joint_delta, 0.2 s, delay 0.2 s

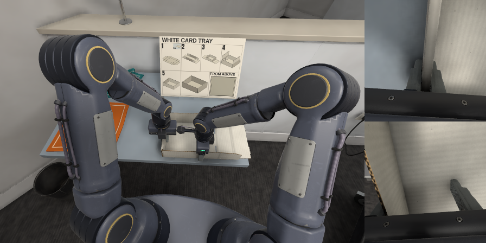R joints -20 51 12 108 -45 40 -30, 394 -4 14, 2 0 -100, 99 13 2, 80. L joints -17 39 -13 114 -22 32 34, 411 161 22, 0 0 -100, 14 -99 0, 10. Torso joints 490. Base. Camera 43 13 694, 58 11 -81, 18 -98 0

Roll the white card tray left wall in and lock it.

R505506504495506506492499 L504512500499497489497498 T499 B500500500
